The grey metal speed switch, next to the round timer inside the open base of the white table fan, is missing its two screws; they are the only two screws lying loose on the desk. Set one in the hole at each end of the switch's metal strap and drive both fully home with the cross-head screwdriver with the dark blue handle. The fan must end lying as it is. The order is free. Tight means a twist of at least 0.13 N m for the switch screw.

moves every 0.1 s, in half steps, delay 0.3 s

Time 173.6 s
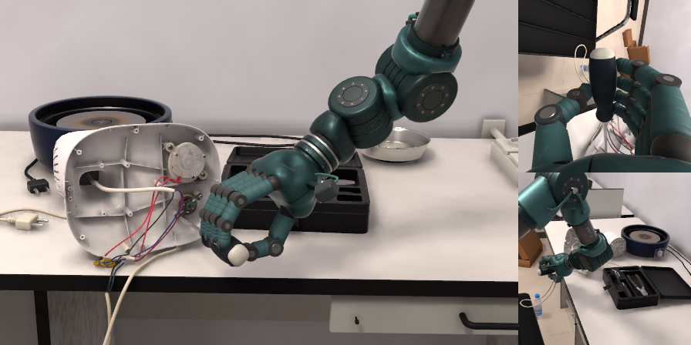C519 R491603490427553458446417490024t500477644i535519646m512520646r488518646l465516646

R501504502489504524500
R501504502489504524500
R501504502490504522500
R501502502494502515500
hold
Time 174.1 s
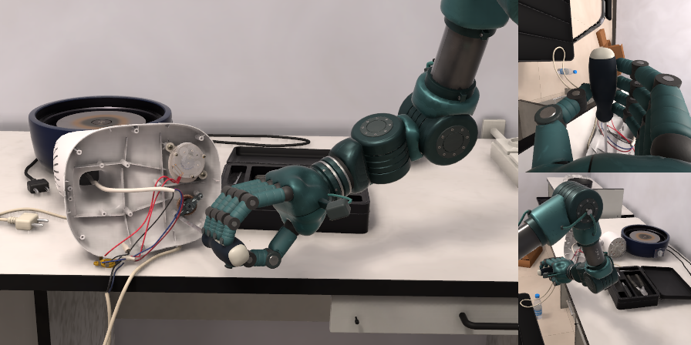C519 R491603490417535457462408498024t500477644i535519646m512520646r488518646l465516646

hold
R498500499
R499500498
hold
R501500498
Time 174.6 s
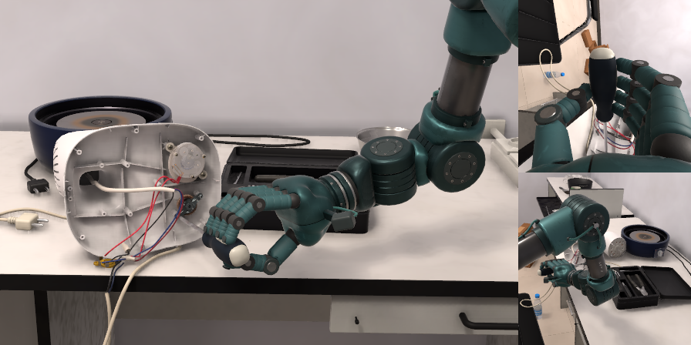C519 R491603490414526457470405502024t500477644i535519646m512520646r488518646l465516646

R501498498505498489500
R499496498511494476500
R497494497515494469500
R498494499515494467500
R498494499515494467500
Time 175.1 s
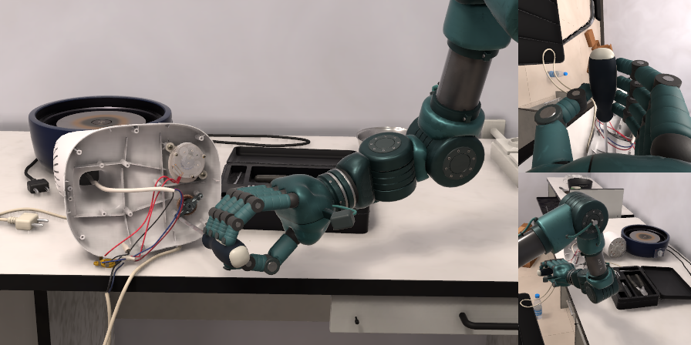C519 R491603490417535456462407499024t500477644i535519646m512520646r488518646l465516646

R498494501515496467500
R496496499515496467500
R496496499515494467500
R496496499515494467500
R496494499515494469500
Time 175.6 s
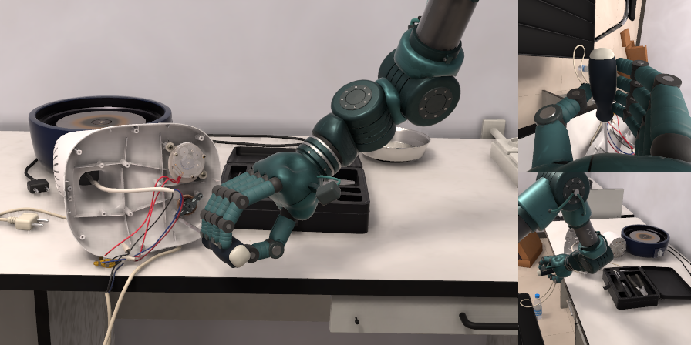C519 R491603490435565460435425484024t500477644i535519646m512520646r488518646l465516646

R496494499515494469500
R494496498517496467500
R494498498517496467500
R494496498515494467500
R496498499515494467500
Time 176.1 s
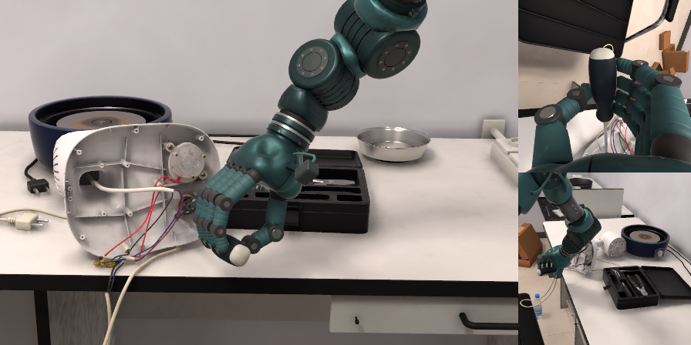C519 R490603490456583466420447473024t500477644i535519646m512520646r488518646l465516646

R494498498515494467500
R494498498515496467500
R494498498515496467500
R494498498517494469500
R494500498515494467500
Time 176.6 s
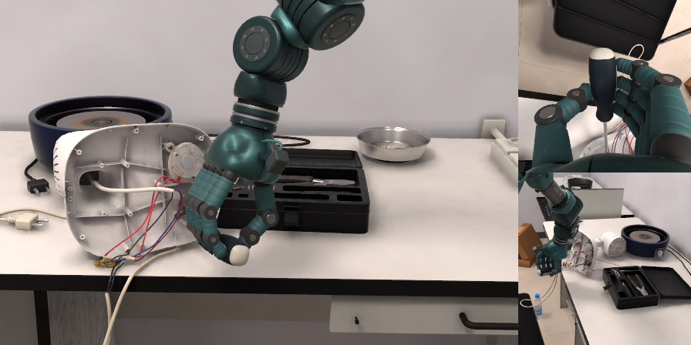C519 R490602489484596477410477464024t500477644i535519646m512520646r488518646l465516646

R496500499515494467500
R494502498515494467500
R494502498517494467500
R495502496515494469500
R497502497510496480500
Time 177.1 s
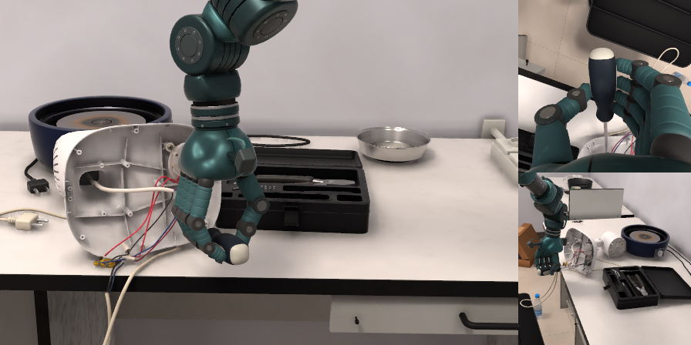C519 R489602489516598491410511458024t500477644i535519646m512520646r488518646l465516646

hold
hold
R499500502
hold
R500498500
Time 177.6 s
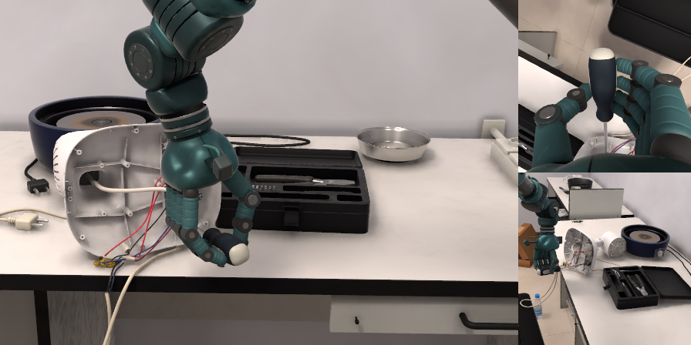C519 R489602489528596497413524457024t500477644i535519646m512520646r488518646l465516646

R500498500
R500496500
R499498502
hold
R499500502
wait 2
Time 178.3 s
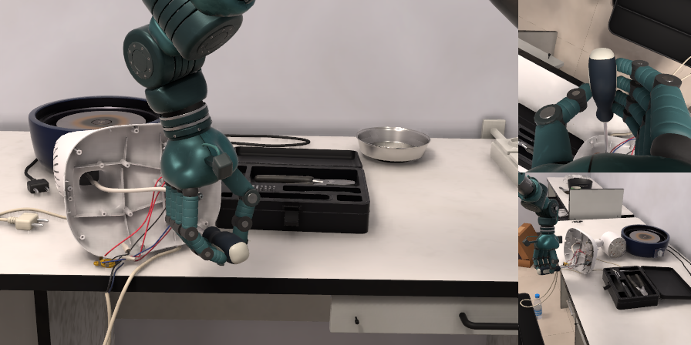C519 R489602489528596497413524457024t500477644i535519646m512520646r488518646l465516646

hold
R499500502
hold
R501500502495502509500
R501500502493504519500
R503498505490504522500
R503498505489504524500
R503498503489504526500
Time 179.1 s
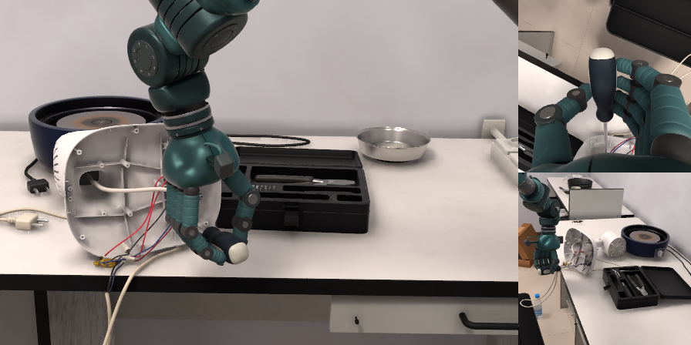C519 R489602489522597494411518457024t500477644i535519646m512520646r488518646l465516646

R503500503489504526500
R501498502489504524500
R501498502489504524500
R503500503487504523500
R503500503487504523500
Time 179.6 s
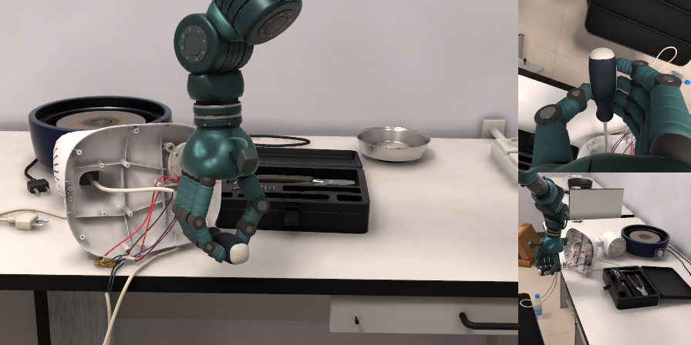C519 R489602490502599485409496460024t500477644i535519646m512520646r488518646l465516646

R503500503489504524500
R503500503489504526500
R503500503489504524500
R503500503489504524500
R503500503489504524500t500527489i500489497m500485494r500488496l500490497
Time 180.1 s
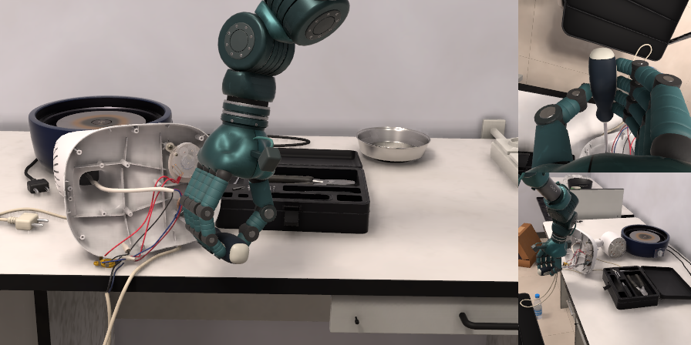C519 R490602490481595476411473464024t500477644i535519646m512520646r488518646l465516646

R503502503487504525500
R503502503489504526500
R503502503489504524500
R501500502489504524500
R501502502489504524500
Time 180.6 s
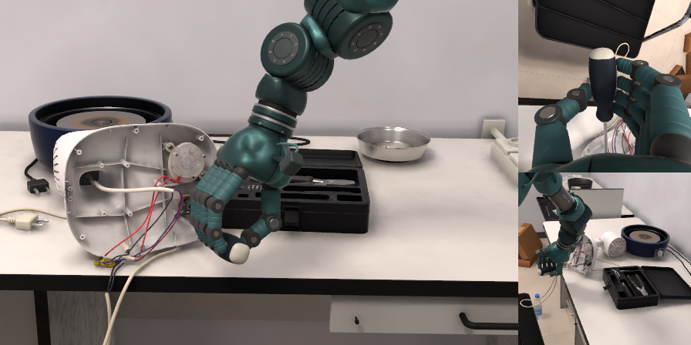C519 R490602490461587468417452471024t500477644i535519646m512520646r488518646l465516647

R503502503489504524500
R503502503489504524500
R503502503487504523500
R501502502489504524500
R503504503489504524500
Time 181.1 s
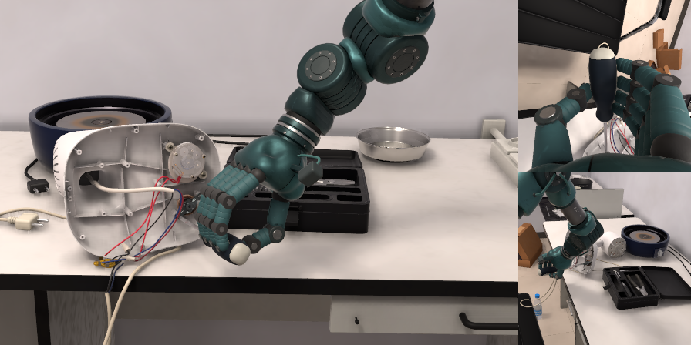C519 R491602490444574463428434479024t500477644i535519646m512520646r488518646l465516647

R501504502489504524500
R501504502489504524500
R501502502489504524500
R501502502489504524500
R503504503489504524500
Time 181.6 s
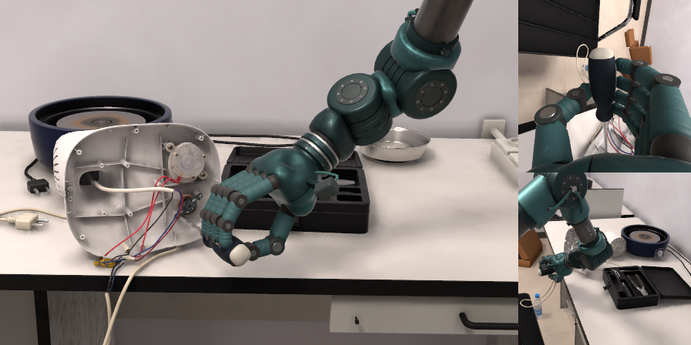C519 R491603490429557458443419488024t500476645i535519646m512519645r488518646l465516647

R501504502489504524500
R501504502489504524500
R499504502489504524500
R501504502490504522500
hold
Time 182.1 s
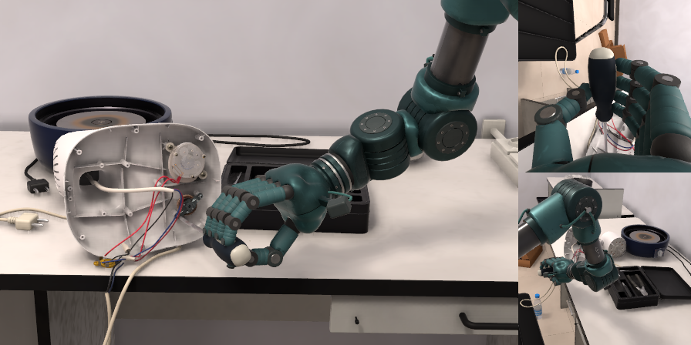C519 R491603490418537456461408498024t500476645i535519646m512519645r488518646l465515647

R499500502496502505500
hold
hold
R500500500
R501500496
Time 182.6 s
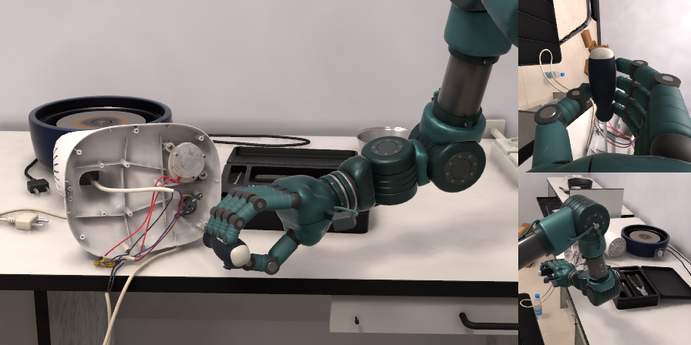C519 R491603490414526457470405503024t500476645i535519646m512519645r488518646l465516647

hold
R501498496501498498500
R499496498506496487500
R498496499513496477500
R498494499515496469500
R498494499515494467500
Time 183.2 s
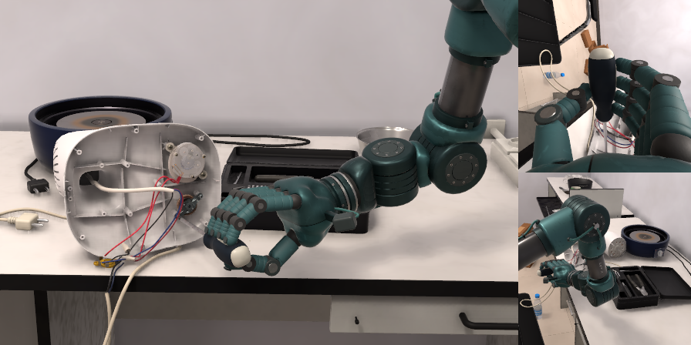C519 R491603490415530456467406501024t500476645i535519646m512519645r488518646l465515647

R496494499515494467500
R496494499515496467500
R496494499515496467500
R498494499515494469500
R496496499515494467500
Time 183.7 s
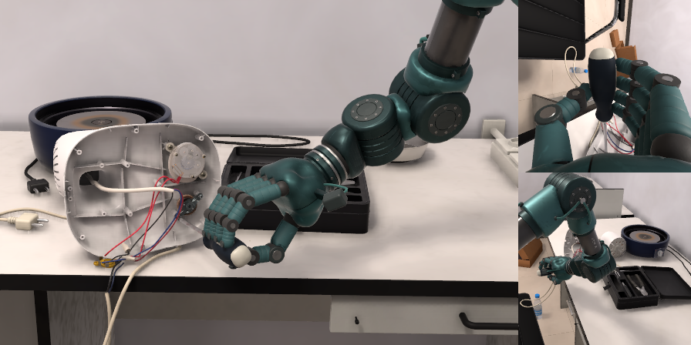C519 R491603490430558458442420488024t500476645i535519646m512519645r488518646l465515647

R496496499515494467500
R494494498515494467500
R494496498515494469500
R494496498515496467500
R496496499515496467500
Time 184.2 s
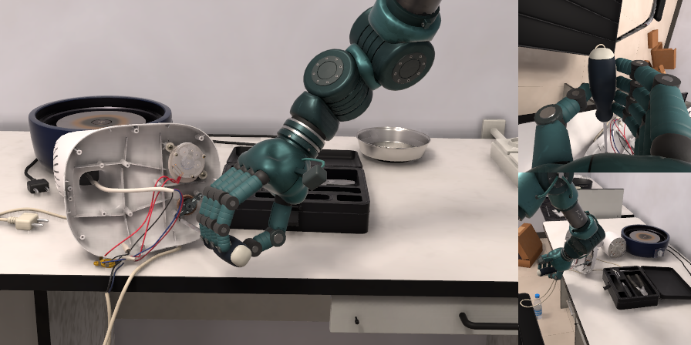C519 R491602490449578464424439476024t500476645i535519646m512519645r488518646l465515647

R494496498517494467500
R494498498517494467500
R495498496515494467500
R495498496515494469500
R492498498515494467500
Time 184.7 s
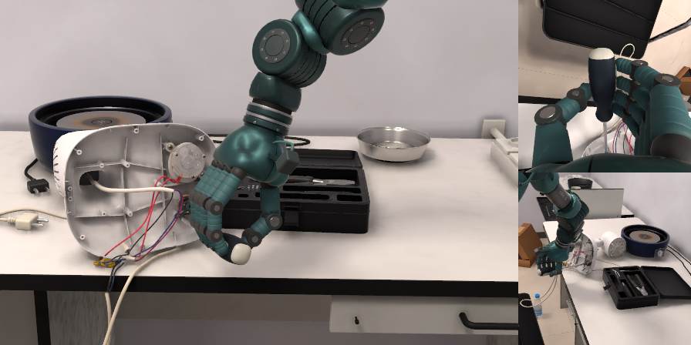C519 R490602489476593474412467466024t500476645i535519646m512519645r488518646l465515647

R494500498515496467500
R495500496515494467500
R495502496515494467500
R493502496515494467500
R494500498514494471500
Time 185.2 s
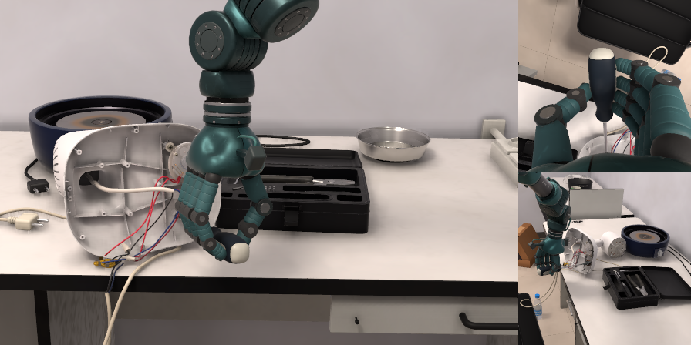C519 R489602489508599487409502459024t500476645i535519646m512519645r488518646l465515647

R497500497510496480500
hold
hold
hold
R498502501
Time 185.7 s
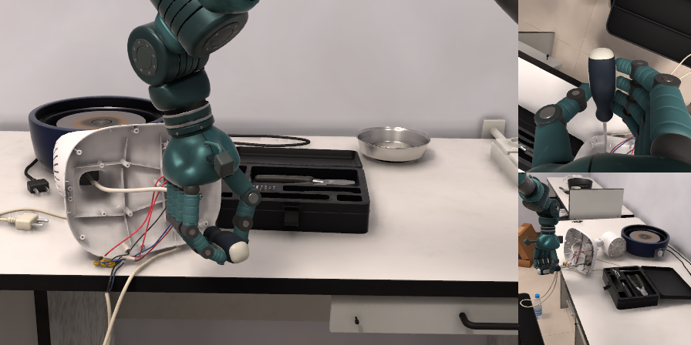C519 R489601489528596496413524457024t500476645i535519646m512519645r488518646l465515647

hold
hold
hold
R499500502
hold
